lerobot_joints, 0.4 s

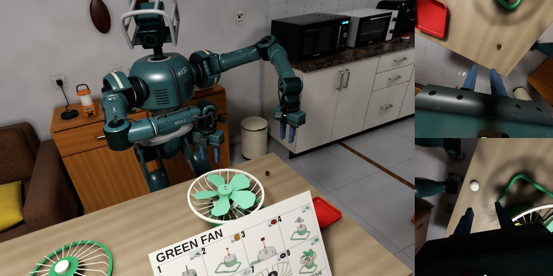R joints 86 21 -89 105 87 -90 -33, 395 -21 146, 0 1 -100, 89 46 0, 48. L joints 114 34 -124 77 -66 77 -53, 549 236 198, 0 0 -100, -100 -5 0, 28. Torso joints 415. Base. Camera 1121 -482 759, -72 45 -52, 57 81 -9
{"right_j1.pos": 86.5, "right_j2.pos": 20.6, "right_j3.pos": -89.1, "right_j4.pos": 105.1, "right_j5.pos": 86.9, "right_j6.pos": -90.1, "right_j7.pos": -33.0, "right_grip.pos": 44, "left_j1.pos": 114.0, "left_j2.pos": 33.7, "left_j3.pos": -123.7, "left_j4.pos": 77.2, "left_j5.pos": -65.6, "left_j6.pos": 76.6, "left_j7.pos": -52.6, "left_grip.pos": 26, "t1.pos": 415.5, "forward.pos": 0.0, "left.pos": 0.0, "turn_left.pos": 0.0}

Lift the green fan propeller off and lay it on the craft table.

{"right_j1.pos": 89.5, "right_j2.pos": 21.5, "right_j3.pos": -85.8, "right_j4.pos": 90.4, "right_j5.pos": 89.7, "right_j6.pos": -93.8, "right_j7.pos": -31.0, "right_grip.pos": 49, "left_j1.pos": 114.0, "left_j2.pos": 33.7, "left_j3.pos": -123.7, "left_j4.pos": 77.2, "left_j5.pos": -65.6, "left_j6.pos": 76.6, "left_j7.pos": -52.6, "left_grip.pos": 26, "t1.pos": 415.4, "forward.pos": -0.1, "left.pos": 0.0, "turn_left.pos": 0.0}
